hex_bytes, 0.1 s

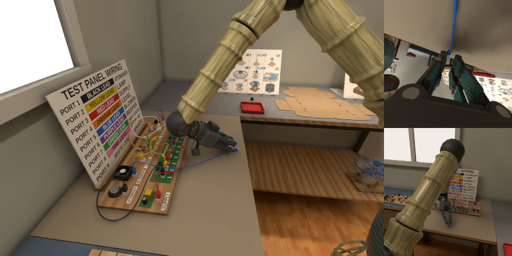R 140 429 601, 77 56 31, -33 -6 94, 16. Camera 462, 0 51 86, 100 0 0

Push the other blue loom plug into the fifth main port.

81C7FB81F800800800DB7
